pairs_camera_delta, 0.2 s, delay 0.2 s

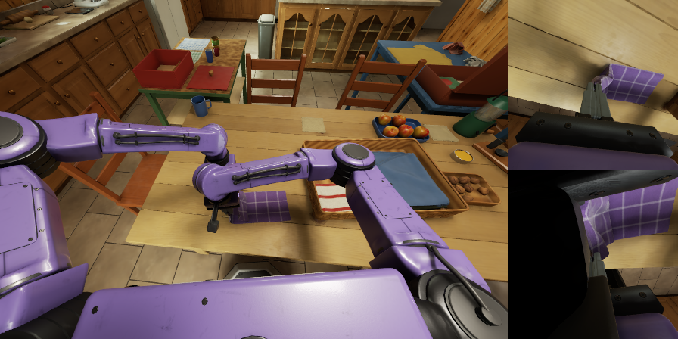R -88 135 577, 4 52 85, 99 -10 1, 5. L -104 45 627, 5 61 79, 100 -10 1, 2. Base. Camera 686, 0 -57 -82

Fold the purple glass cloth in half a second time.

R: position x=-8 y=+6 z=+6 rotation rx=+0.0 ry=+0.3 rz=-0.2 grip=-1 | L: position x=-9 y=+6 z=+6 rotation rx=+0.0 ry=+0.1 rz=-0.2 grip=-1 | base forward=+0 left=+0 turn_left=+0.0
